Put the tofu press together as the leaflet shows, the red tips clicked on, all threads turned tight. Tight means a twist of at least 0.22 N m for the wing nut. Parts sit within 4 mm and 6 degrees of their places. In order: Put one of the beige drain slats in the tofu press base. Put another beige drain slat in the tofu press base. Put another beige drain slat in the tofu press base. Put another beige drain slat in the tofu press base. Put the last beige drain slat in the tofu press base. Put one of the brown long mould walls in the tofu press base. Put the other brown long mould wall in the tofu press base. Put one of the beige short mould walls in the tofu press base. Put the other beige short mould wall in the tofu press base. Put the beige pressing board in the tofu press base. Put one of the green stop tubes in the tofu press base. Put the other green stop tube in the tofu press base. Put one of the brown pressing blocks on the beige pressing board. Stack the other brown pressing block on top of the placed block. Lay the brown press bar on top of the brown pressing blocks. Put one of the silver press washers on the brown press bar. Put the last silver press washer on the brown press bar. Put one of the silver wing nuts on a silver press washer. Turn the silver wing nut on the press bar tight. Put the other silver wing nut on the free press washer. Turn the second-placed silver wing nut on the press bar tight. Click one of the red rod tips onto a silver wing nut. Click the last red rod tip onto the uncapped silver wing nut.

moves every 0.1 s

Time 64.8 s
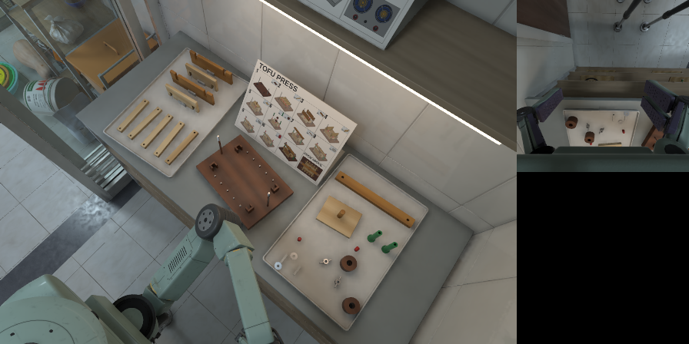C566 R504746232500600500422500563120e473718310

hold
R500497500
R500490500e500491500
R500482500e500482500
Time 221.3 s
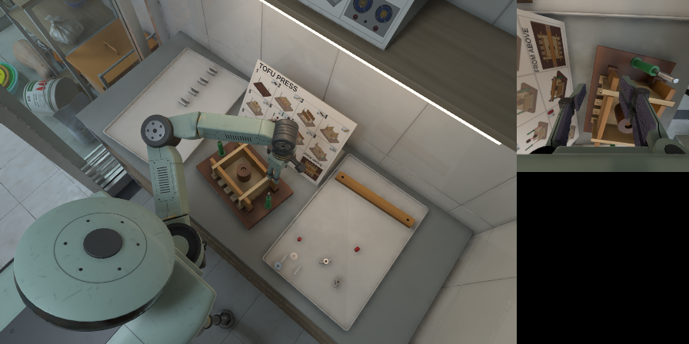C566 R521763368499600500438499422056e429714378

R562510490
R562510490
R562510491501499499500
R563511491
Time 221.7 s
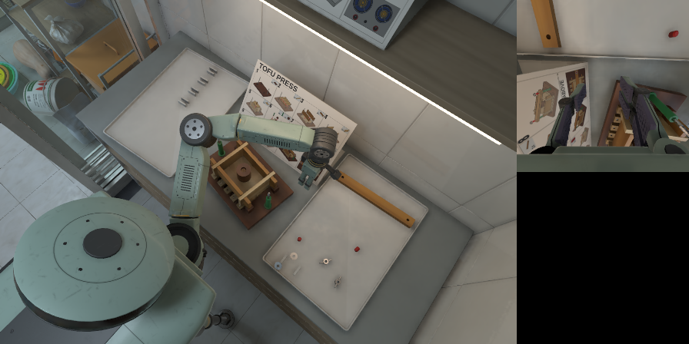C566 R548767364499600500438499421056e457714379

R562511491
R562510491
R562510490500499499500
R563511490
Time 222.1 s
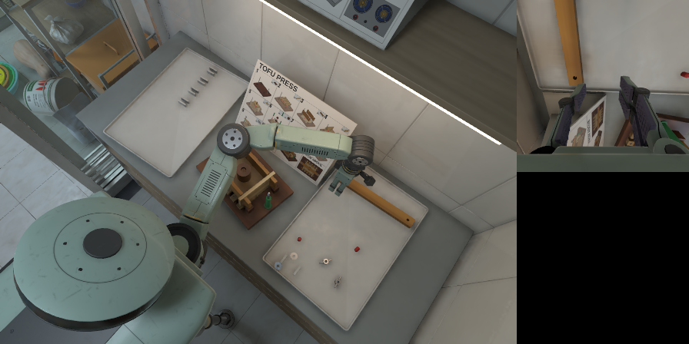C566 R575771360499600499439499421056e483718372

R564512490
R562511491
R558514492
R549522494
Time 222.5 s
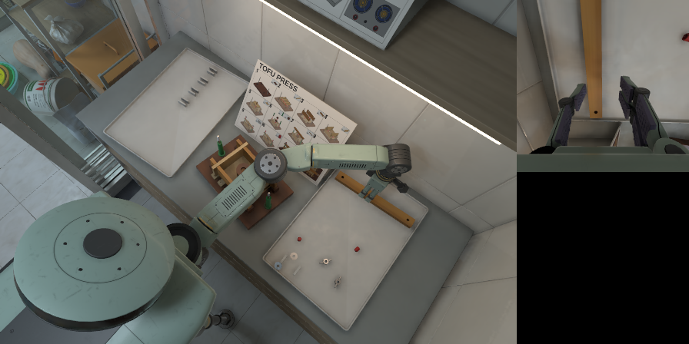C566 R601776356499600499439498421056e509724356

R535527495501499498500
R518526498
R506519501
R501510502
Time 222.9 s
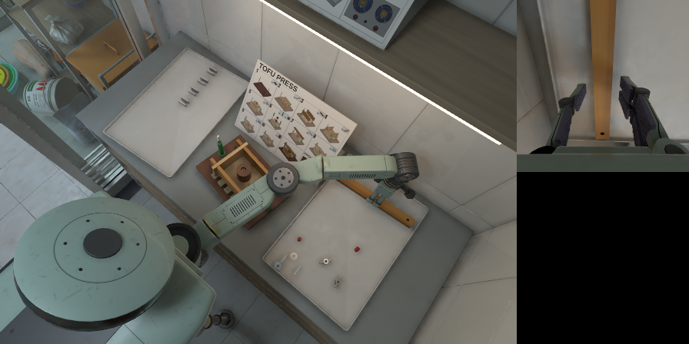C566 R608786355500600499440500420056e518731347

hold
hold
hold
hold
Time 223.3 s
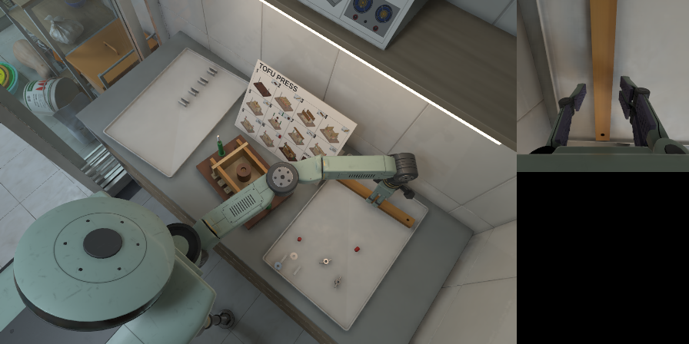C566 R608786355500600500440500420056e518731348

R500508500
R500516500
R500519501
R500516500
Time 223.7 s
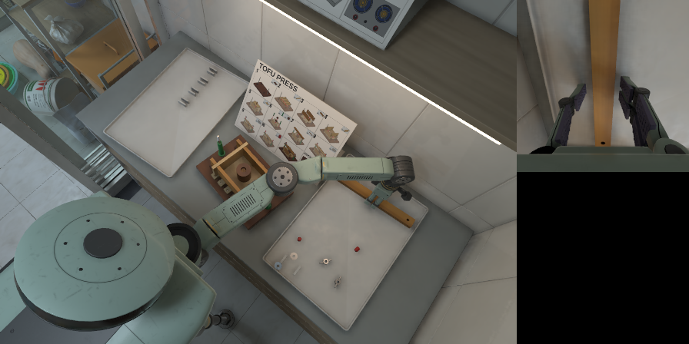C566 R608792355500600500440500420056e518734349

R500510500
hold
hold
R500499500500500500471
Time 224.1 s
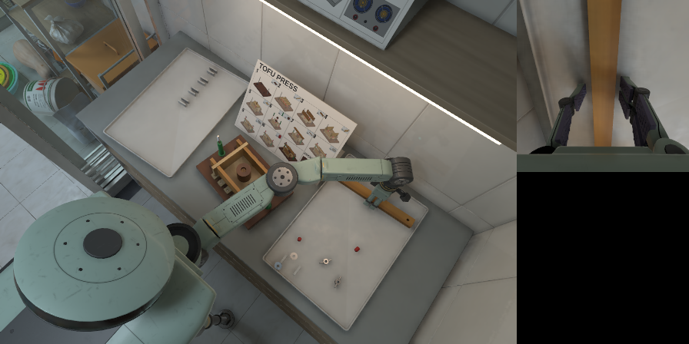C566 R608794355500600500440500420056e517735349

hold
hold
hold
hold
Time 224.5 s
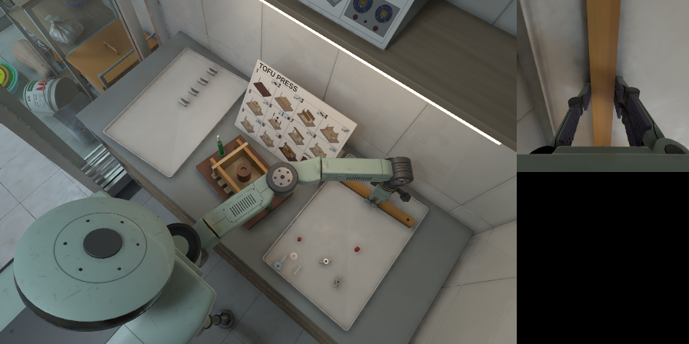C566 R608794355500600500440500420036e518735349

hold
hold
hold
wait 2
R500490500
